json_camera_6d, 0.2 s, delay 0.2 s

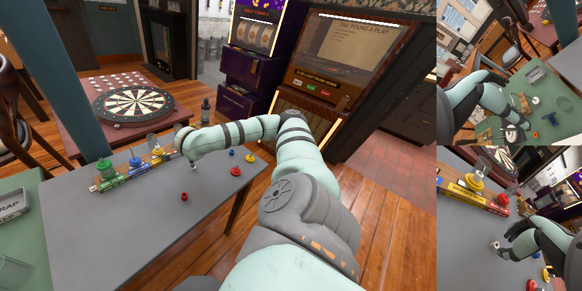R -95 61 608, -4 74 67, -7 -67 74, 24, tips 13 21 104, 18 57 105, 4 58 105. L -505 113 139, -11 74 66, 79 47 -40, 81, tips 13 10 103, 18 -89 104, 3 -90 105. Base. Head -52 37. Camera 515, 11 -74 -67
{"right": {"position": [-0.095, 0.061, 0.608], "rotation": [-0.997, 0.017, -0.081, -0.071, -0.670, 0.738], "gripper": 0.024, "thumb": [0.013, 0.021, 0.104], "index": [0.018, 0.057, 0.105], "middle": [0.004, 0.058, 0.105]}, "left": {"position": [-0.505, 0.113, 0.139], "rotation": [0.609, -0.478, 0.633, 0.786, 0.473, -0.399], "gripper": 0.081, "thumb": [0.013, 0.010, 0.103], "index": [0.018, -0.089, 0.104], "middle": [0.003, -0.090, 0.105]}, "base": [0.000, 0.000, 0.000], "head": [-0.914, 0.648]}

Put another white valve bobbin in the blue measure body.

{"right": {"position": [-0.095, 0.064, 0.611], "rotation": [-0.994, -0.080, -0.072, 0.000, -0.669, 0.744], "gripper": 0.024, "thumb": [0.013, 0.022, 0.104], "index": [0.018, 0.057, 0.105], "middle": [0.004, 0.058, 0.105]}, "left": {"position": [-0.505, 0.113, 0.139], "rotation": [0.609, -0.478, 0.633, 0.786, 0.473, -0.399], "gripper": 0.081, "thumb": [0.013, 0.010, 0.103], "index": [0.018, -0.089, 0.104], "middle": [0.003, -0.090, 0.105]}, "base": [0.000, 0.000, 0.000], "head": [-0.914, 0.648]}
